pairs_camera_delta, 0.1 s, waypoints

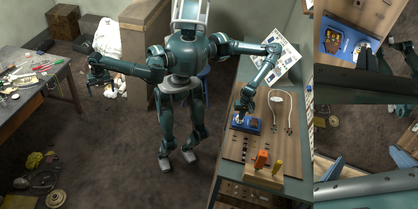R -296 -68 1386, 0 72 69, 94 -25 25, 110. L 516 80 1570, 0 73 68, -99 -9 10, 2. Base. Camera 1253, 0 -72 -69

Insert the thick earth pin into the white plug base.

L: position x=+1 y=+3 z=+2 rotation rx=+0.2 ry=+0.4 rz=+0.0 grip=-2 | base forward=+0 left=+0 turn_left=+0.0
